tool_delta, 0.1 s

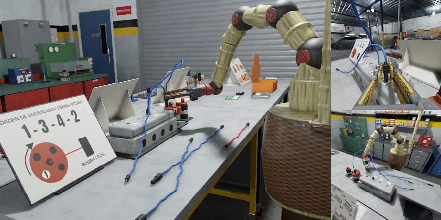R 2 276 1548, -95 8 -31, -31 -1 95, 18. Base. Camera 480, -1 22 98, 100 4 0

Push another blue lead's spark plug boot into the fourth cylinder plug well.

R497521530488509501482 B500500500
